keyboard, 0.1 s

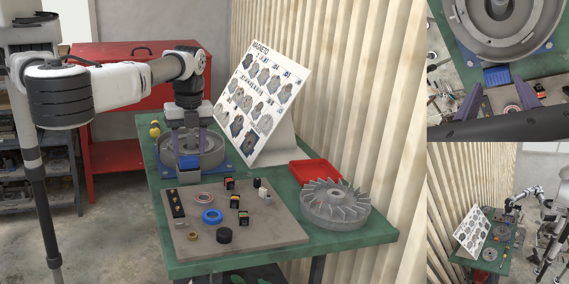R -51 444 890, 0 100 0, 97 0 25, 53. Base. Camera 519, 1 43 90, 100 -2 0

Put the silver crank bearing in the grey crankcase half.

> d4 r4 s12 e2
